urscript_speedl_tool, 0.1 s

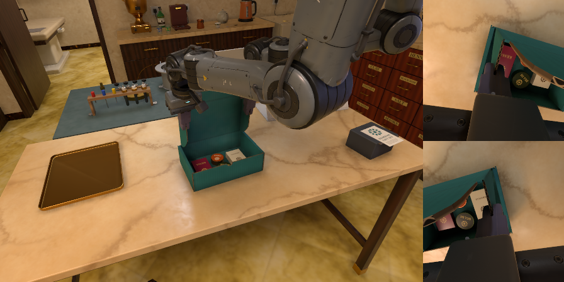R 107 400 762, -8 97 24, 96 1 29, 2. L -103 400 680, -11 97 23, 89 -1 45, 2. Base. Camera 1402, -2 57 82, 100 4 0

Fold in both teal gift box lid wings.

speedl(in_tool([-0.090, -0.002, 0.028, 0.06, 0.65, 0.05]), a=5) # right
rq_move(255) # right
speedl(in_tool([-0.088, -0.009, 0.025, -0.07, 0.65, 0.07]), a=5) # left
rq_move(255) # left
set_base([0.000, 0.000, 0.00])
